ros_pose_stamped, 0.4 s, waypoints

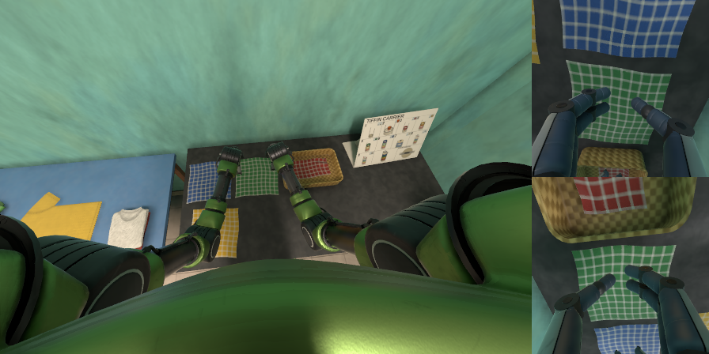R 569 -101 115, 0 0 -100, -100 1 0, 13, tips 0 -15 145, 12 14 146, -12 15 147. L 570 94 114, 0 0 -100, 100 -1 0, 28, tips 0 24 145, 12 -22 146, -12 -22 146. Base. Camera 95 -7 962, 43 -5 -90, -11 -99 0
right_pose: {position: {x: 0.5686, y: -0.1013, z: 0.1145}, orientation: {x: 0.705, y: -0.710, z: 0.000, w: 0.001}}
right_gripper: {position: 0.0127}
right_thumb: {thumb_x: 0.0000, thumb_y: -0.0154, thumb_z: 0.1452}
right_index: {index_x: 0.0115, index_y: 0.0143, index_z: 0.1464}
right_middle: {middle_x: -0.0115, middle_y: 0.0146, middle_z: 0.1467}
left_pose: {position: {x: 0.5701, y: 0.0939, z: 0.1139}, orientation: {x: -0.709, y: -0.705, z: 0.001, w: 0.001}}
left_gripper: {position: 0.0284}
left_thumb: {thumb_x: 0.0000, thumb_y: 0.0236, thumb_z: 0.1451}
left_index: {index_x: 0.0115, index_y: -0.0219, index_z: 0.1464}
left_middle: {middle_x: -0.0115, middle_y: -0.0219, middle_z: 0.1462}
base: {forward: 0.0000, left: 0.0000, turn_left: 0.000}

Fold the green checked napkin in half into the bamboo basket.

right_pose: {position: {x: 0.5663, y: -0.1004, z: 0.1004}, orientation: {x: 0.702, y: -0.713, z: -0.001, w: 0.002}}
right_gripper: {position: 0.0662}
right_thumb: {thumb_x: 0.0000, thumb_y: -0.0432, thumb_z: 0.1454}
right_index: {index_x: 0.0115, index_y: 0.0426, index_z: 0.1465}
right_middle: {middle_x: -0.0115, middle_y: 0.0420, middle_z: 0.1468}
left_pose: {position: {x: 0.5696, y: 0.0945, z: 0.0992}, orientation: {x: -0.712, y: -0.702, z: 0.001, w: 0.001}}
left_gripper: {position: 0.0696}
left_thumb: {thumb_x: 0.0000, thumb_y: 0.0433, thumb_z: 0.1451}
left_index: {index_x: 0.0115, index_y: -0.0432, index_z: 0.1465}
left_middle: {middle_x: -0.0115, middle_y: -0.0432, middle_z: 0.1463}
base: {forward: 0.0000, left: -0.0001, turn_left: 0.000}
